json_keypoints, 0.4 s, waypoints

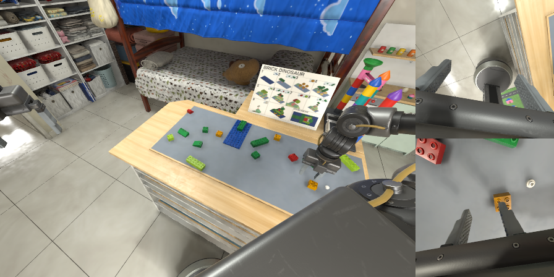R 258 -575 67, 0 0 -100, -82 -58 0, 47. L 593 256 359, 0 0 -100, 0 -100 0, 110. Base. Head -26 46. Camera 123 -36 652, 63 -30 -72, -44 -90 0
{"right": {"points": [258.0, -575.7, 186.8, 285.7, -555.9, 66.9, 230.6, -594.7, 66.7]}, "left": {"points": [592.8, 255.8, 479.4, 592.5, 191.0, 359.3, 592.6, 321.0, 359.4]}, "base": [0.0, 0.0, 0.000], "head": [-0.451, 0.801]}

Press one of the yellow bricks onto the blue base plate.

{"right": {"points": [259.8, -574.7, 187.8, 287.5, -555.0, 67.8, 232.4, -593.8, 67.7]}, "left": {"points": [591.4, 258.6, 479.8, 591.4, 193.6, 359.8, 591.5, 323.6, 359.8]}, "base": [0.0, 0.0, -0.052]}
